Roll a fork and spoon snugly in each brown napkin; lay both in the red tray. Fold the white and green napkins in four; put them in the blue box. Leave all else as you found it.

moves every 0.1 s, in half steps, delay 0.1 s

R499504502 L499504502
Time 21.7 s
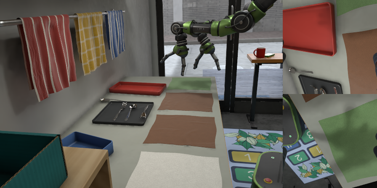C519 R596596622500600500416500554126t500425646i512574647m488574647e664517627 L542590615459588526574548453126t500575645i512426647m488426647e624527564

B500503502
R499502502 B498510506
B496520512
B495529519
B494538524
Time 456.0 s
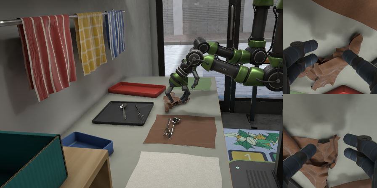C519 R561612588495598483587496452040t500471645i512528647m488528646e662580608 L538614539497596527401501488036t500528646i512474647m488474647e638580502

Re500448498 L502500501e510448498
R503500503e498452499 Le508452498
Re496458499 Le506458499
Re493464497 Le506464499
R502500501e491472498 Le504472499
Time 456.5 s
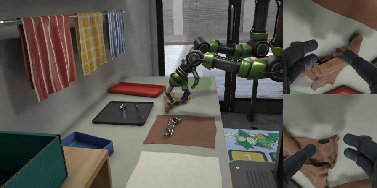C519 R561612588495598483587496452040t500471645i512528647m488528646e664570609 L538614539497596527401501488036t500528646i512474647m488474647e639570502

Re489478498
L503498503
hold
L503500503
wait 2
R501504498502496500500t500501500i500498500m500499500 L505498503500486500500t500498500i500502500m500501500
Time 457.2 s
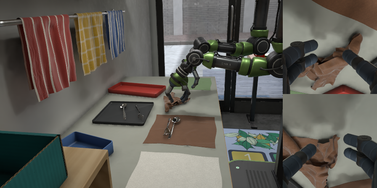C519 R561612588495598483587496452040t500471645i512528647m488528646e665566609 L538614539497596527401501488036t500528646i512474647m488474647e640566501

R503506493t500505499i500496499m500496499 L507496504501472498500i500501500
R502508489504494499500t500502500i500498500m500499500 L508494506503462497500t500495499i500504499m500504499
R504508489504494499500t500506499i500495499m500495499 L508494506503458497500t500497500i500502500m500503500
R503510487504494499500t500500501i500499500m500500501 L510494506503458497500t500496499i500504499m500503499
R503510487504494499500t500504499i500496499m500496499 L510494506505458497500t500499500i500502500m500502500
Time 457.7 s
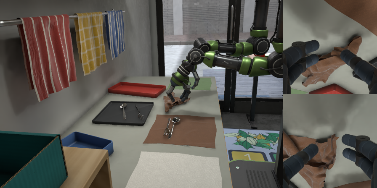C519 R561613587496599485588496454035t500474645i512526646m488526646e664566609 L539613540494596528404502473031t500524646i512476647m488476647e641566501

R501510487504494501500t500500501i500499501m500498501 L510494506505458497500i500501500m500501500
R501510487504492501500t500503500i500498500m500498500 L508492506505456497500m500499500
R503510487t500507498i500495499m500495499 L508492506503456495500t500497499i500502499m500502499
R503510487504492499500t500501500i500499500m500499500 L508494506503456495500t500498500i500502500m500502500
R504510489504494499500t500503499i500497499m500496499 L508494506503458495500t500497499i500503499
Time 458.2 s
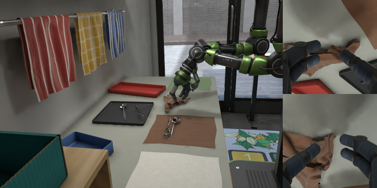C519 R562615583497599488591498458027t500478645i512522646m488523646e663566608 L540612540487595529418506442027t500522645i512479646m488478646e641566501

R502510489504494499500t500499502i500499501m500499501 L508494506503458497500t500499501i500502501m500502501
R503510487504494499500t500501500i500499500m500499500 L508494506503458497500t500497500i500502500m500502500
R503510487504494499500t500506498i500495499m500495499 L508494508505458497500t500501500i500499500m500501500
R502512491t500501500i500499500m500499500 L508496508509458496500t500501500i500500501
R501514496t500505499i500496499m500496499 L508498508514458497500t500501500i500499500
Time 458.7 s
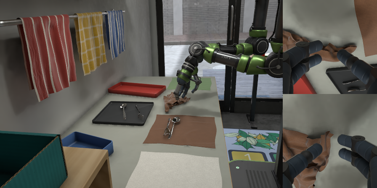C519 R562617580498600491593498462021t500481644i512519646m488520646e662566608 L541610541481594527440510421021t500519645i512481646m488481647e639566502

R502516500t500498502i500501501m500501501 L509500510518460498500
R502518500t500497501 L509502510520460499500
R502518500i500502501 L509502510522462499500
R502516500 L509502510522460499500
R502516500 L509502510522460499500
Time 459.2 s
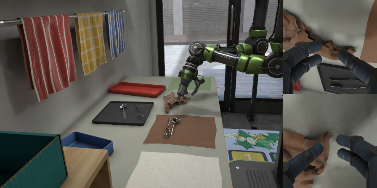C519 R562620579498600491593498463020t500481645i512518646m488518646e662566608 L543610543474591532465522409022t500520645i512481646m488481647e639566502

R502516500 L509502510520460499500
R502518500 L509502510520462499500
R502518500 L509502510520462499500
R502518500 L509502510522460499500
R502516500 L509502510522460497500
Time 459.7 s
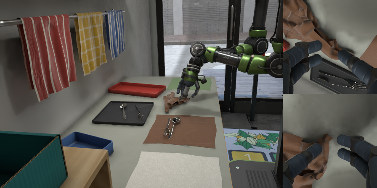C519 R562623579498600491593498463022t500480645i512519646m488519646e662566608 L544610545464586537492536407022t500520645i512480646m488481647e640566501

R500512502 L505502513523464494500
R500510502 L504502516524466490500
R500508502 L502504518526468490500
R502508501 L502504518526470488500
R502506501 L504504518526470488500
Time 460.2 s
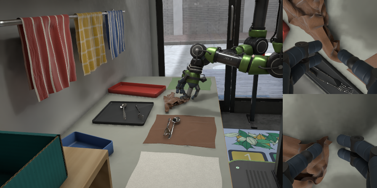C519 R561626578498600491593498463022t500480645i512519646m488519646e661566608 L544610547458581541518551416022t500520645i512480646m488481647e640566501

R503506503 L502504518526470488500
R503506503 L502504518525470486500
R503508503 L502504518525470486500
L502504518526470488500
R500506502 L502504518524472488500
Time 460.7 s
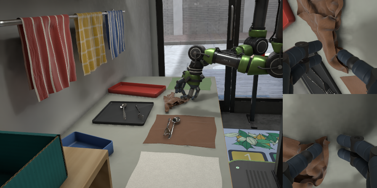C519 R562627578498600491593498463022t500480645i512519646m488519646e661566608 L544611551456577546540563433022t500520645i512480646m488481647e639566501

R500504502 L503502514519480492500
hold
hold
hold
hold
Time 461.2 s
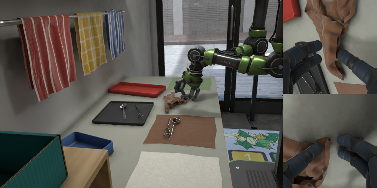C519 R561627578498600491593498463022t500480645i512519646m488519646e661566608 L544611553454574548552567447022t500520645i512480646m488481647e640566501

Rt500504500i500495500m500496500
hold
Rm500495500
Rt500504500i500495500m500495500
Rt500504500i500495500m500495500
Rt500504500i500495500m500495500
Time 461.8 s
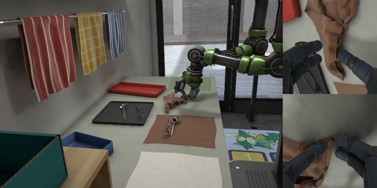C519 R561627578498600491593499463013t500484645i512514646m488514646e661566608 L544611553454574549552567447022t500520645i512480646m488481647e640566501

Rt500504500i500495500m500495500
Rt500504500i500495500m500495500
Rt500504500i500495500m500495500
Rt500505500i500495500m500495500
Rt500505500i500495500m500495500
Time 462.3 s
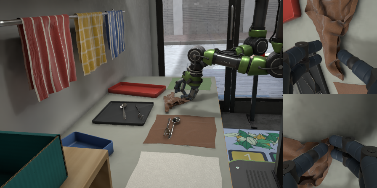C519 R561627578498600491593499463001t500489645i512507647m488507647e661566608 L545611553454574549552567447022t500520645i512480646m488481647e640566501

Rt500505500i500494500m500495500
Rt500505500m500495500
Rt500506500i500495499
Rt500502499i500496499m500497499
Rt500509496i500491496m500491496
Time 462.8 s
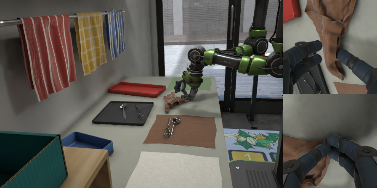C519 R561627578498600491593499463000t500493647i512505648m488504648e661566608 L545611553454574549552567447022t500520645i512480646m488481647e640566501

Rt500515492i500486493m500487493
Rt500519490i500483492m500484492
hold
Rt500517491
R501506504
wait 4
R499506504
hold
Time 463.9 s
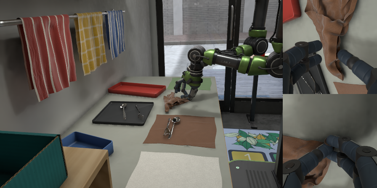C519 R561627578498600491593498463000t500495645i512504648m488500647e661566607 L545611553454574549552567447022t500520645i512480646m488481647e640566501

hold
R501504506494500501500 L500504502
R501502506484500504500 L500508502
R499500506475500506500 L500512502
R499498506469502507500 L502516501
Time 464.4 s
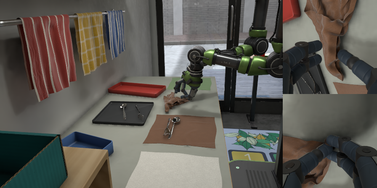C519 R561627579497599487593498463000t500495645i512504648m488500646e662566608 L544612553454574549552567447022t500520645i512480646m488481647e640566501

R501496506469502507500 L502516501
R501496506467502508500 L502516501
R501496506467502508500 L502516501
R502496508467502508500 L502516501
R501494506467502508500 L502516501
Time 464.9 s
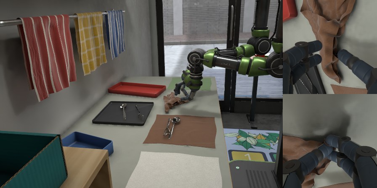C519 R561626579493594467593494463000t500495645i512503648m488500646e667566609 L544614553454574549552567447022t500520645i512480646m488481647e640566501

R501496506469502507500 L502516501
R501498506475502506500 L502518501
R501500506482502504500 L502520501
L502522501
L503522503
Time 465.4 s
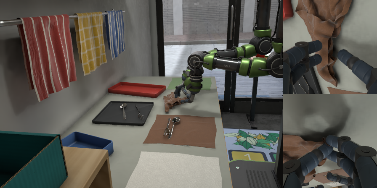C519 R561625579488585449592491463000t500495645i512503648m488500646e670566609 L544618553454574549552567447022t500520645i512480646m488481647e640566501

L503522503
L503522503
L502520501
hold
hold
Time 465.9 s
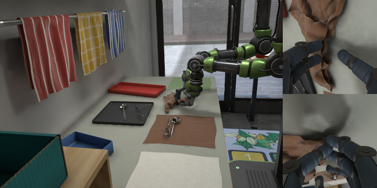C519 R561625579487585448592491463000t500495645i512503648m488500646e670566609 L545622553454574549552567447022t500520645i512480646m488481647e640566501

hold
hold
L496502509
L489500515
L484500518
L482500521
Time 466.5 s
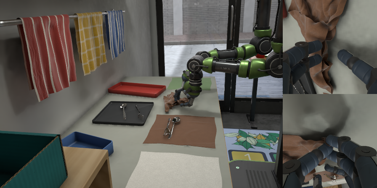C519 R561625579487585448592491463000t500495645i512503648m488500646e670566609 L543623554454574549552567447022t500520645i512480646m488481647e639566502

L484500520
L484500520
L484500520
L484500520
L484500520
